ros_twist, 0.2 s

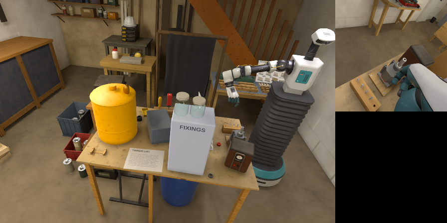R 416 -509 279, -14 8 -99, 79 60 -7, 41, tips 15 8 120, 15 85 121, 6 44 74, -10 40 66, -21 39 60. Base. Camera 1770 -635 1038, -78 -24 -57, -32 94 5

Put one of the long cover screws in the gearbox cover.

twist: {linear: {x: 0.100, y: 0.052, z: 0.004}, angular: {x: -0.61, y: -0.27, z: -0.21}}
gripper: {position: 0.028}
thumb: {thumb_x: 0.004, thumb_y: 0.036, thumb_z: -0.034}
index: {index_x: 0.006, index_y: -0.042, index_z: -0.040}
middle: {middle_x: 0.000, middle_y: 0.000, middle_z: 0.000}
ring: {ring_x: 0.000, ring_y: 0.000, ring_z: 0.000}
little: {little_x: 0.000, little_y: 0.000, little_z: 0.000}
cmd_vel: {linear: {x: 0.000, y: 0.000}, angular: {z: 0.00}}
